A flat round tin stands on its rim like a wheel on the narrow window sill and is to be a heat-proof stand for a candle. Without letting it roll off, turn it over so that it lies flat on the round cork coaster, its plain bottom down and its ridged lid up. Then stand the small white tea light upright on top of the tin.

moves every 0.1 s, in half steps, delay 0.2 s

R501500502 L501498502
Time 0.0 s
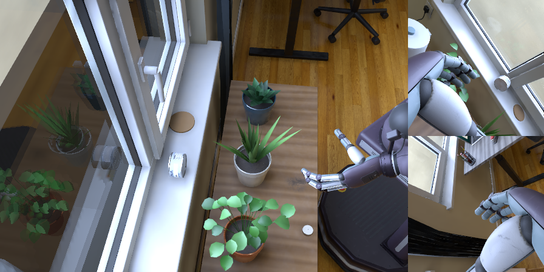C556 R642737568404528507519543588114t515476637i521609641m504609641r487610636l472611618e738689467 L568728387443537573565465568114t515524637i521391641m504391641r487390636l472389618e673685434

hold
Li501500500r500512501l500503502
Li502500500m501500500r501549491l498528508
Li502500500m502500500r502571464l501567494
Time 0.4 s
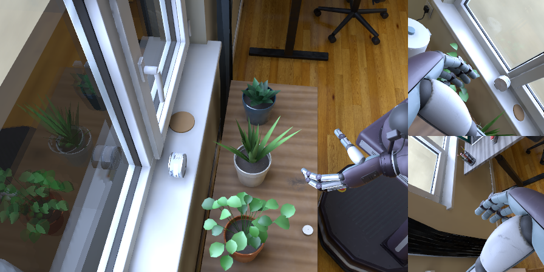C556 R642737568404528507519543588114t515476637i521609641m504609641r487610636l472611618e738689467 L568728387443537573565465568114t515524637i521391641m504391641r487393636l472390619e673685434

Lr504559438l505575459
Li501500500r502528452l507545439
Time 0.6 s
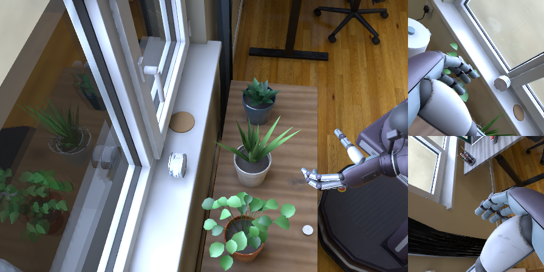C556 R642737568404528507519543588114t515476637i521609641m504609641r487610636l472611618e738689467 L568728387443537573565465568114t515524637i523391641m505391641r488425632l471408625e673685434

Ll504511457
Lr501501492l502499483
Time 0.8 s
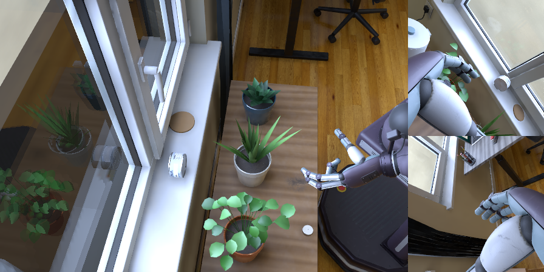C556 R642737568404528507519543588114t515476637i521609641m504609641r487610636l472611618e738689467 L568728387443537573565465568114t515525637i523391641m506391641r491468580l476471582e673685434

Lt500499500i500501500m500501500r500499493l501498494
L492498502496500502500t500491502i500510500m500505500
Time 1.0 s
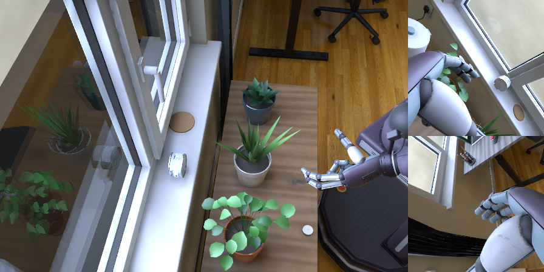C556 R642737568404528507519543588114t515476637i521609641m504609641r487610636l472611618e738689467 L568728387443537573565465568114t515525637i524391641m506391641r491469575l477470567e673685434

L481498503493500504500t500493502i500505500r500499498
L457496505486498508500t500493502i500504500m500505500
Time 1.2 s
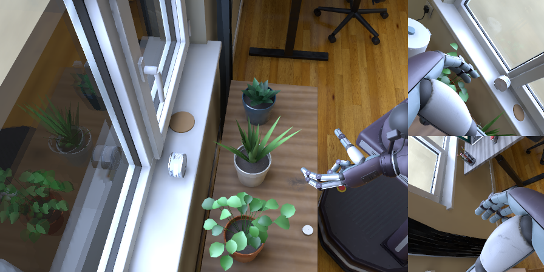C556 R642737568404528507519543588114t515476637i521609641m504609641r487610636l472611618e738689467 L567728387443537573565466568114t515523638i524394641m506392640r491468570l478468563e673685434

L432492505476496511500t500497501i500503500m500505500
L406490507467496515500t500500501i500501500m500501500
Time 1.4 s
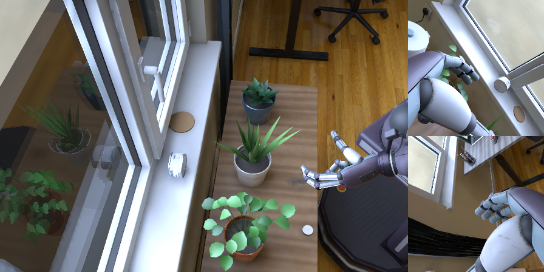C556 R642737568404528507519543588114t515476637i521609641m504609641r487610636l472611618e738689467 L564728387442538572565469569106t515518639i524397641m506396640r491468570l478468563e672685433

L391490509460494519500t500494502i500504500m500503500r500500498l500500499
L381490515459494520500t500499500i500501500r499500500l500501500
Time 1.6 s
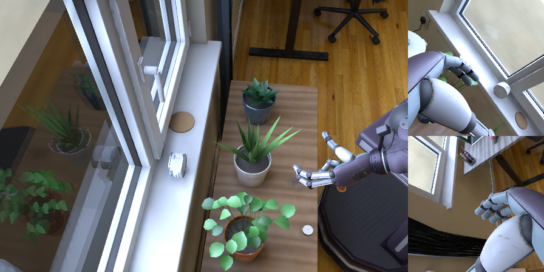C556 R642737568404528507519543588114t515476637i521609641m504609641r487610636l472611618e738689467 L557728387440542568566478572102t515516640i524400641m506398640r491468570l478468563e670685432

L375492517459492520500t500496501i500504500m500505500r500500499l500500499
L371494522460490522500t500488503i500508501m500508500r500499497l500500497
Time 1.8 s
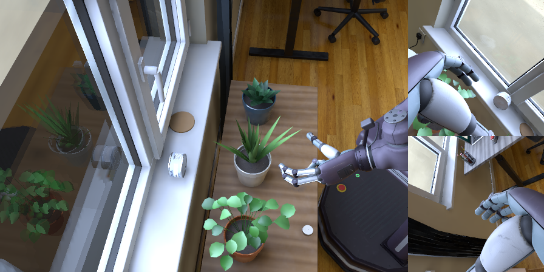C556 R642737568404528507519543588114t515476637i521609641m504609641r487610636l472611618e738689467 L547727387436547561566491575098t515513641i524401641m506400640r491468569l478468562e667684431

L368498526460490524500t500502500i500501500m500502500r500500501l499500500
L373500530464488522500t500498500i500502500m500502500r500500499l500500499
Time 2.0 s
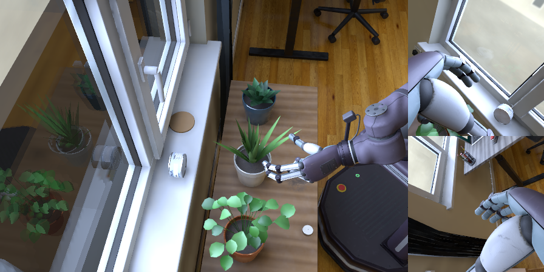C556 R642737568404528507519543588114t515476637i521609641m504609641r487610636l472611618e738689467 L535727388432550554564504577091t515510642i524404641m506403640r491468568l478468561e663684428

L381504532469486519500t500509497i500494499m500495500r500501503l500500502
L390508532473484517500r500500501
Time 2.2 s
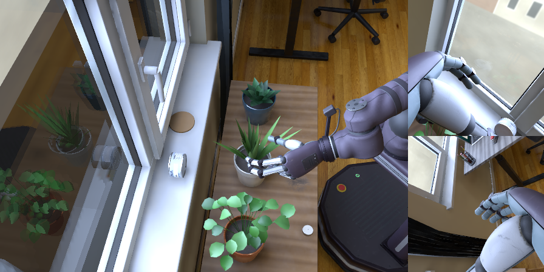C556 R642737568404528507519543588114t515476637i521609641m504609641r487610636l472611618e738689467 L526727390429551549562514577090t515509642i524405641m506405640r491468569l478468561e660684426

L395514534476484515500l500500502
L397518537479482511500i500499500
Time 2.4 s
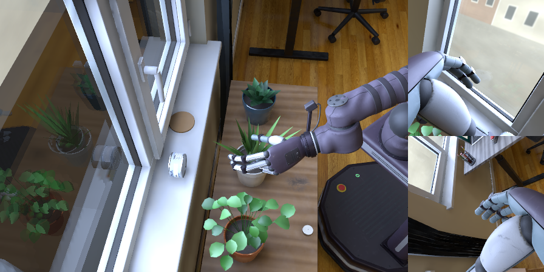C556 R642737568404528507519543588114t515476637i521609641m504609641r487610636l472611618e738689467 L513728392424551539557526578097t515513641i524401641m506401641r491468570l478468562e653685421

L393526542482478510500
L387534547483472507500
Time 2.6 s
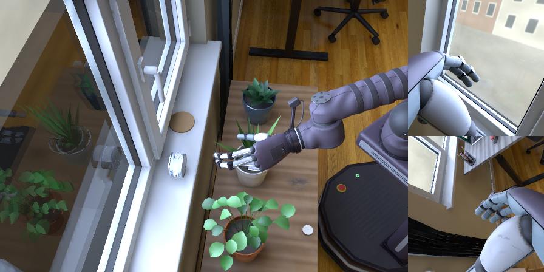C556 R642737568404528507519543589114t515476637i521609641m504609641r487610636l472611618e738689467 L504729394420551532553533578100t515515640i524400640m506401640r491468570l478468563e647686416

L387546552488466502500
L393560551493460495500
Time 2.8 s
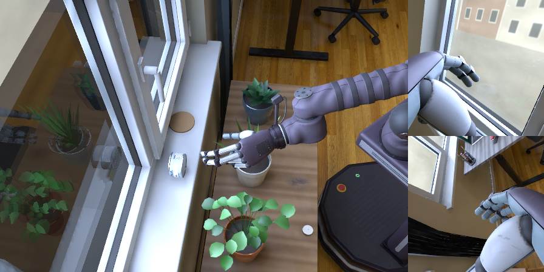C556 R642737568404528507519543589114t515476637i521609641m504609641r487610636l472611618e738689467 L497731397418551526548537580100t515515640i524400640m506401640r491468570l478468563e643687415

L412570548499460485500
L432576542506462477500
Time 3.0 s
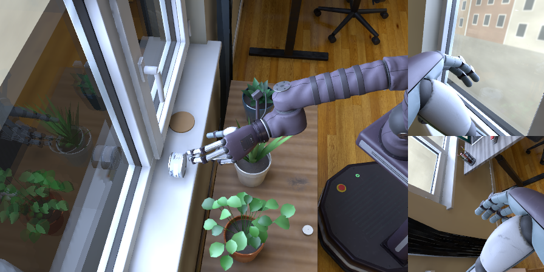C556 R642737568404528507519543588114t515476637i521609641m504609641r487610636l472611618e738689467 L487735400416551516540540583100t515515640i524400640m506401640r491468570l478468563e632688418

L452574537511466469500
L466572534514470467500
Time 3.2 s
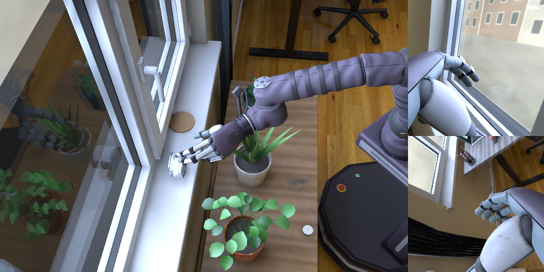C556 R642738568404528507519543588114t515476637i521609641m504609641r487610636l472611618e738689467 L478744404418557504530537588100t515515640i524400640m506401640r491468570l478468563e616692425

L479568532515474465500
L487564530518478461500
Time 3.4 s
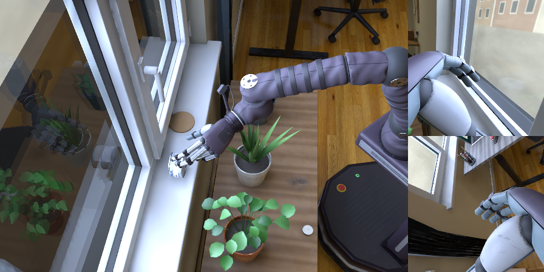C556 R642738568404528507519543588114t515476637i521609641m504609641r487610636l472611618e738689467 L474751407424564499524531592100t515515640i524400640m506401640r491468570l478468563e609694428

L496560530519482460500
L500556530521486459500
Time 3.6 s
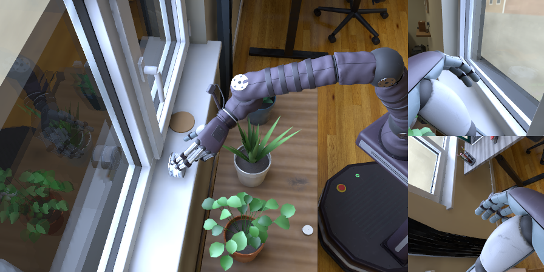C556 R642738568404528507519543588114t515476637i521609641m504609641r487610636l472611618e738689467 L473757409431572497520524595100t515515640i524400640m506401640r491468570l478468563e604697430

L505554529520488462500
L504548525518490463500
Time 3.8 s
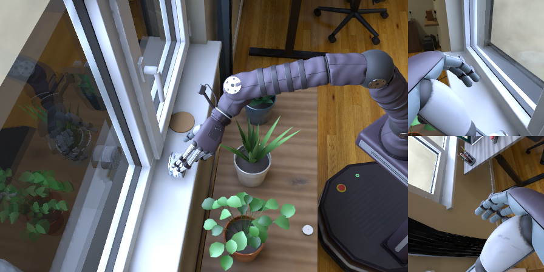C556 R642738568404528507519543588114t515476637i521609641m504609641r487610636l472611618e738689467 L473763412441580498518515597100t515515640i524400640m506401640r491468570l478468563e600700431

L505540522515492469500
L506528515513496477500
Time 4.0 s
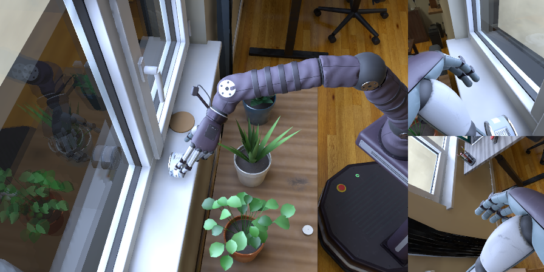C556 R642738568404528507519543588114t515476637i521609641m504609641r487610636l472611618e738689467 L474768414450587501516508598100t515515640i524400640m506401640r491468570l478468563e596703432

L505516509509498486500
hold
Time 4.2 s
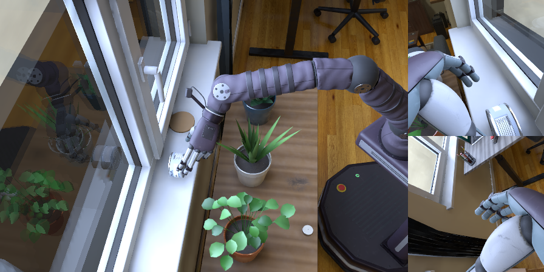C556 R642738568404528507519543588114t515476637i521609641m504609641r487610636l472611618e738689467 L474771416457590504514503599100t515515640i524400640m506401640r491468570l478468563e593705432

hold
L504498500
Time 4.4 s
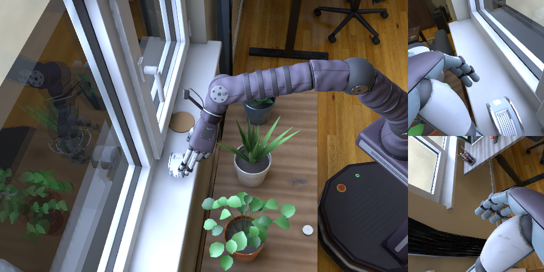C556 R642738568404528507519543588114t515476637i521609641m504609641r487610636l472611618e738689467 L475772417460591506514500599100t515515640i524400640m506401640r491468570l478468563e592706432

hold
hold
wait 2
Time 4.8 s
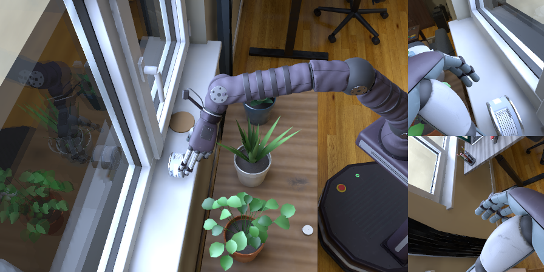C556 R642738568404528507519543588114t515476637i521609641m504609641r487610636l472611618e738689467 L475772417460591506514500599100t515515640i524400640m506401640r491468570l478468563e592706432

L504494498
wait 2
L504496500
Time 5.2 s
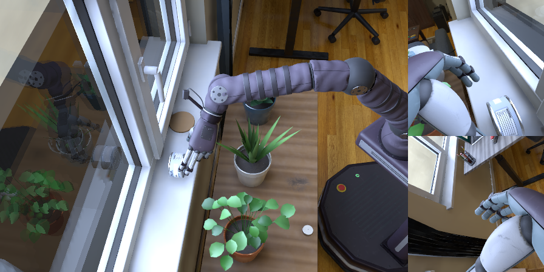C556 R642738568404528507519543588114t515476637i521609641m504609641r487610636l472611618e738689467 L475772417460591506514500599100t515515640i524400640m506401640r491468570l478468563e592706431

hold
hold
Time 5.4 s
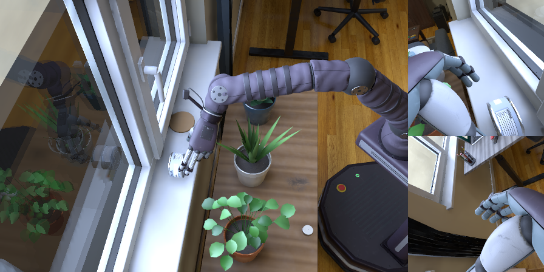C556 R642738568404528507519543588114t515476637i521609641m504609641r487610636l472611618e738689467 L475772416460591506514500599100t515515640i524400640m506401640r491468570l478468563e592706431

hold
L498510501t500499500i500501500
L489526501t500496501i500503500m500503500r500500499l500500499
L477554503t500497500r500500501l500501500
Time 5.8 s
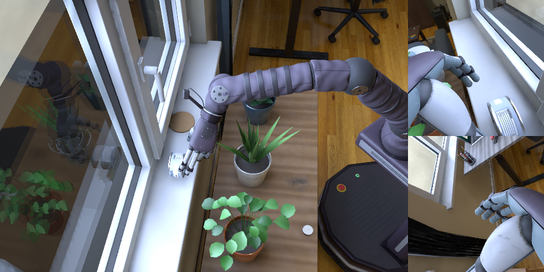C556 R642738568404528507519543588114t515476637i521609641m504609641r487610636l472611618e738689467 L475772416460591506514500599100t515515640i524401640m506401640r491468570l478468563e592706432

L467574506t500497500r501500500l500500499
L465578507t500500499r500500501l500500501
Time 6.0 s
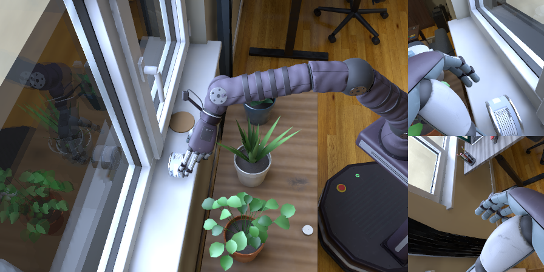C556 R642738568404528507519543588114t515476637i521609641m504609641r487610636l472611618e738689467 L473776417460591506514500599095t515513640i524403640m506403640r491468570l478468562e590708432

L472568506t500499500i500503500m500502500r500500499l500499500
L480550504t500501500i500501500m501500500r499500500
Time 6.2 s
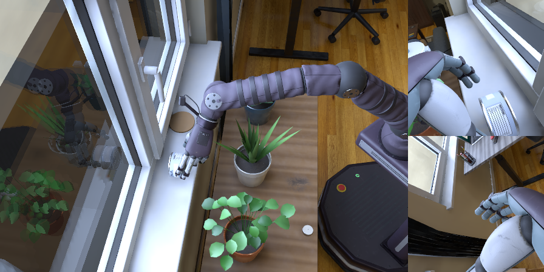C556 R642738568404528507519543588114t515476637i521609641m504609641r487610636l472611618e738689467 L470783417460591506514500599093t515511640i524403640m506403640r492468570l478468562e586712433

L488534502
L494520501i500499500m500499500
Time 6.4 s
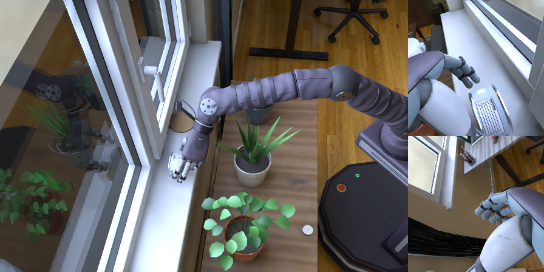C556 R642738568404528507519543588114t515476637i521609641m504609641r487610636l472611618e738689467 L467788418460591506514500599092t515512640i524405640m506404640r491468570l478468562e583715433

Li500499500r501500500
hold
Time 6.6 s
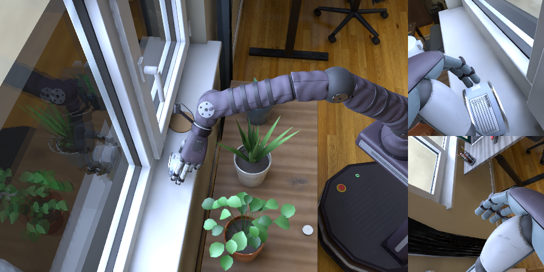C556 R642738568404528507519543588114t515476637i521609641m504609641r487610636l472611618e738689467 L467791418460591506514500599093t515512640i524404640m507404640r491468570l478468562e582717434

Lt500495500i500506500m500506500
Lt500489500i500512500m500512500
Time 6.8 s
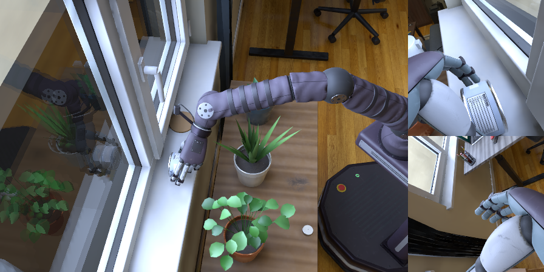C556 R642738568404528507519543588114t515476637i521609641m504609641r487610636l472611618e738689467 L466791418460591506514500599094t515513640i524404641m506403640r491468570l478468562e582717434

Li500512500m500512500
Lt500495500i500505500m500505500
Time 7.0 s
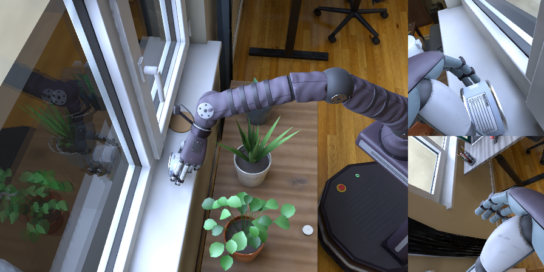C556 R642738568404528507519543588114t515476637i521609641m504609641r487610636l472611618e738689467 L466791418460591506514500599087t515509640i524408641m506407640r492468570l478468562e582717434

Lt500501500i500501500m500501500
Lt500496501i500503500m500502500r500500499l500500499
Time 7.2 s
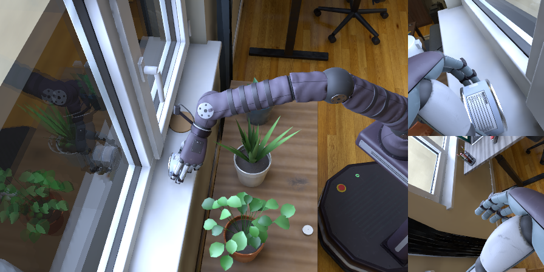C556 R642738568404528507519543588114t515476637i521609641m504609641r487610636l472611618e738689467 L466791418460591506514500599077t515506640i524414641m506413641r492468570l478468562e582717434

Lt500491501i500505500m500504499r500500496l500500497
Lt500489501m500505499
Li499506499m500505499r500500496l500500497
Lr500499496l500499497
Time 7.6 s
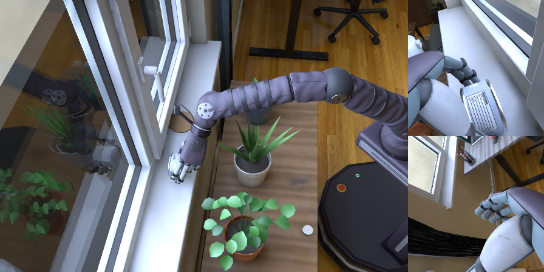C556 R642738568404528507519543588114t515476637i521609641m504609641r487610636l472611618e738689467 L466791418460591506514500599075t515504640i524414641m506414640r492468567l478468560e582717434

Ll500499497
Lr500499497l500499497
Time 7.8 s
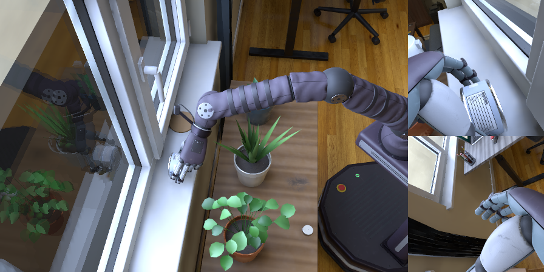C556 R642738568404528507519543588114t515476637i521609641m504609641r487610636l472611618e738689467 L466791418460591506514500599075t515504640i524414641m506414640r492468566l478468559e582717434

Lt501490500r499499497l500499497
hold
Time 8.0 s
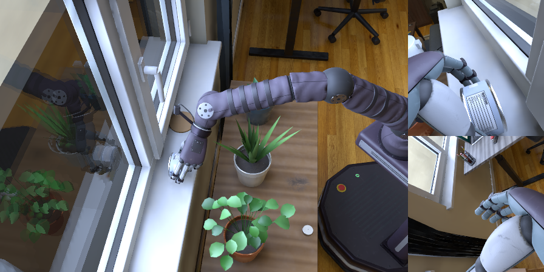C556 R642738568404528507519543588114t515476637i521609641m504609641r487610636l472611618e738689467 L466791418460591506514500599075t515504640i524414640m506414640r492467563l478467557e582717434

Lr500499497l500499497
L504490500t501492501i500505500r500499498l499499498
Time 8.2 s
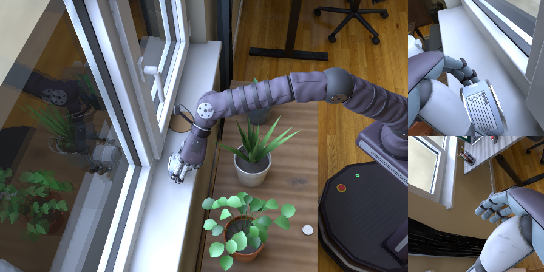C556 R642738568404528507519543588114t515476637i521609641m504609641r487610636l472611618e738689467 L466791418460591506514500599075t515504640i524414640m506414640r491466561l478466555e582717434

L509478500500500504500r500498498
L517460514501500511500t501493501l499499499
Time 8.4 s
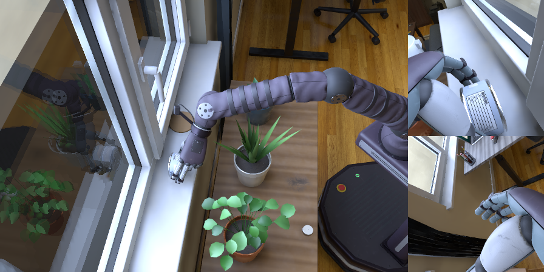C556 R642738568404528507519543588114t515476637i521609641m504609641r487610636l472611618e738689467 L466791418460591506514500599075t515504640i524414640m506414640r491465559l478465553e582717434

L528444535502500521500m500504500
L533448566505500531500i499504500
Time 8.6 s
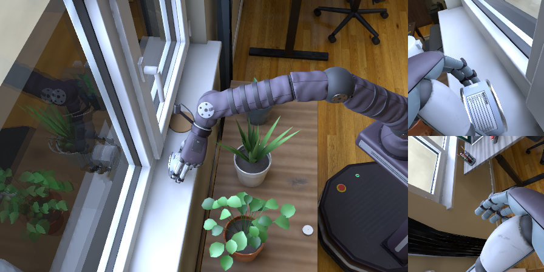C556 R642738568404528507519543588114t515476637i521609641m504609641r487610636l472611618e738689467 L467789418458590506514500599075t515505640i524414640m506414640r491464558l477465552e583715434

L533470598507500537500
L530494623507500542500m500503499
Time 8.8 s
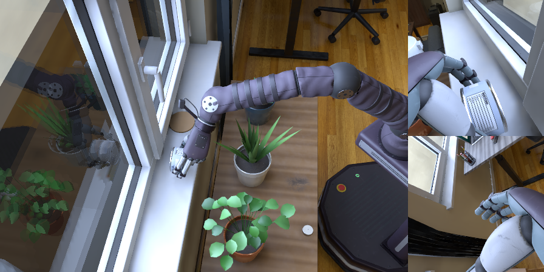C556 R642738568404528507519543588114t515476637i521609641m504609641r487610636l472611618e739689467 L469784423450586507514501599075t515505640i524414640m506414641r491464558l477464552e588709435

L525504634507498542500i500504500
L524496637507500542500
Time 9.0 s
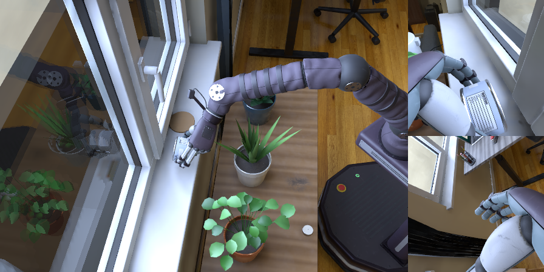C556 R642738568404528507519543588114t515476637i521609641m504609641r487610636l472611618e738689467 L471783433440580508514500599075t515505640i523414641m506414641r491464558l477464552e591706438

L522482634507500542500
L518478626507500542500
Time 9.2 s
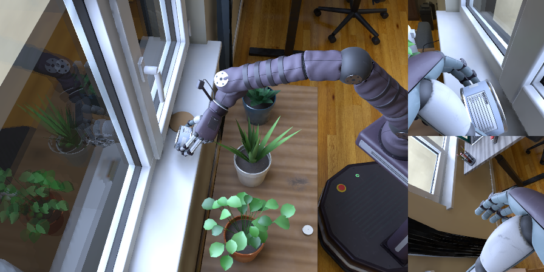C556 R642738568404528507519543588114t515476637i521609641m504609641r487610636l472611618e738689467 L472783442433574509514500599075t515505640i523414641m506414640r491464558l477464552e592705440

L513484616508500539500
L505498588507502535500
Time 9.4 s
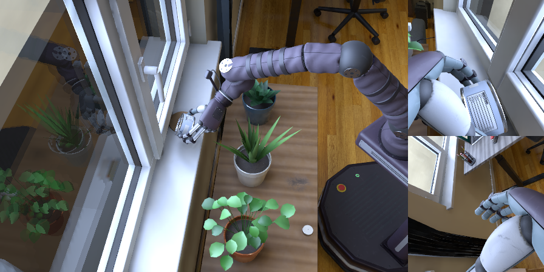C556 R642738568404528507519543588114t515476637i521609641m504609641r487610636l472611618e738689467 L473780456422562511514500599075t515505640i524414641m506414640r491464558l477464552e594704448

L500512555505502527500
L497518524502500517500
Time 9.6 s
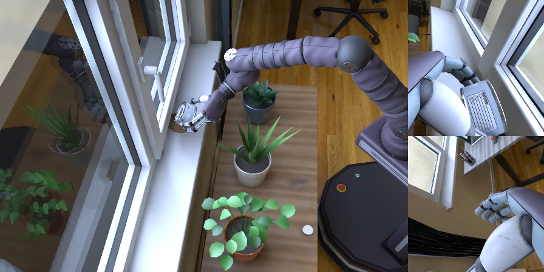C556 R642738568404528507519543588114t515476637i521609641m504609641r487610636l472611618e738689467 L473780463418555512514500599075t515505640i524414641m506414640r491464558l477464552e594705451

L500512509
hold
